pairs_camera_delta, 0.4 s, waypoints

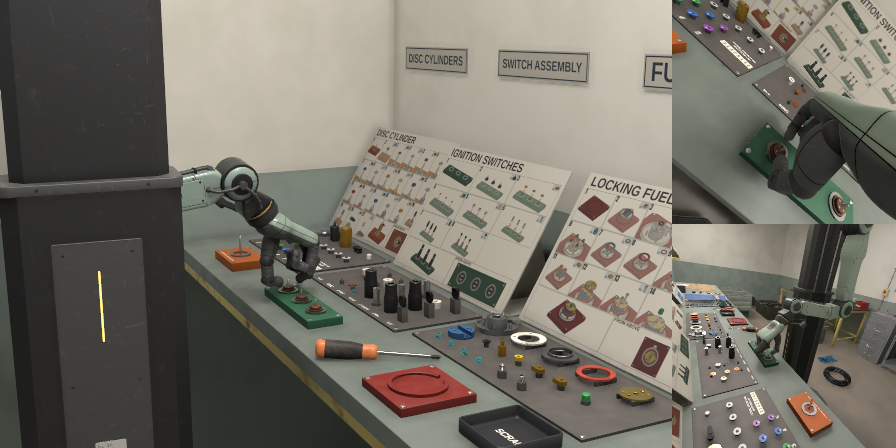R -90 123 1733, 1 98 21, 83 -13 54, 16, tips 23 31 129, 23 80 131, 8 53 77, -13 51 68. Base. Camera 1347, -1 -98 -22

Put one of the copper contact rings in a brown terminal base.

position x=+25 y=-29 z=+11 rotation rx=+1.4 ry=+1.2 rz=+1.1 grip=-1 thumb thumb_x=+0 thumb_y=+1 thumb_z=+0 index index_x=+0 index_y=+1 index_z=+0 middle middle_x=+0 middle_y=+0 middle_z=+13 ring ring_x=+0 ring_y=-2 ring_z=+11 | base forward=+0 left=+0 turn_left=+0.0
